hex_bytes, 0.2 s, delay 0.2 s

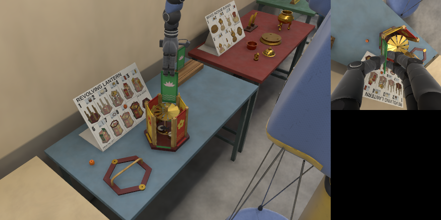R 18 729 1127, -3 99 -10, -14 -10 -99, 0, tips 0 -12 176, 15 9 177, -15 9 178. Base. Camera 1078, 0 65 76, 100 0 0

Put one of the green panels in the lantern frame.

8077CD9E2800800800FFF800800800800800800800800800800800800
